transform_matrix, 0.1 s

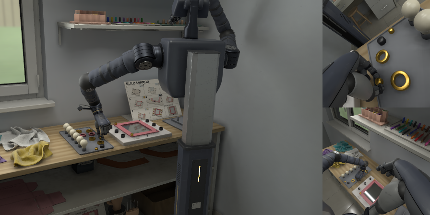R 287 -29 1460, -32 38 -87, 76 65 0, 96, tips 15 -12 123, 21 106 124, 4 106 125, -13 107 122, -28 104 102. L 378 391 780, 0 0 -100, 92 38 0, 5, tips 15 -32 124, 15 -61 126, 6 -43 74, -10 -40 65, -21 -39 59. Base. Camera -1414 618 1503, 91 -30 -28, -30 -95 5
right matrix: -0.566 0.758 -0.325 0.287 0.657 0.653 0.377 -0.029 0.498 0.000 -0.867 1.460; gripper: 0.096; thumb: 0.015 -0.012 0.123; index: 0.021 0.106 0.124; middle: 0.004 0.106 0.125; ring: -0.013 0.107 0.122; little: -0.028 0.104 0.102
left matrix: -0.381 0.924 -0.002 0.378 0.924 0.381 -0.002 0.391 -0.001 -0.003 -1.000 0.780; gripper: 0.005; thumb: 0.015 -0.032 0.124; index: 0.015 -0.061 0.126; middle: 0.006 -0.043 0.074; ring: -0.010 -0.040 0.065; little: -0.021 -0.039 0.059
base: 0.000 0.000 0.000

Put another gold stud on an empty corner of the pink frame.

right matrix: -0.566 0.758 -0.325 0.288 0.657 0.653 0.377 -0.028 0.498 -0.001 -0.867 1.459
left matrix: -0.386 0.923 -0.001 0.378 0.923 0.386 -0.002 0.388 -0.002 -0.002 -1.000 0.794; gripper: 0.000; thumb: 0.016 -0.044 0.120; index: 0.017 -0.050 0.122; middle: 0.006 -0.043 0.071; ring: -0.010 -0.040 0.063; little: -0.021 -0.039 0.057
